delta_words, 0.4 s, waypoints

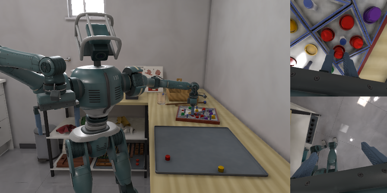R -290 291 662, 0 100 0, -82 0 -57, 110. L 369 537 1511, 0 100 0, -20 0 -98, 24. Base. Camera 583, 0 26 96, 100 -1 0

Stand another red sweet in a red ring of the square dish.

R right 0 L down 3 close 1 B500500500
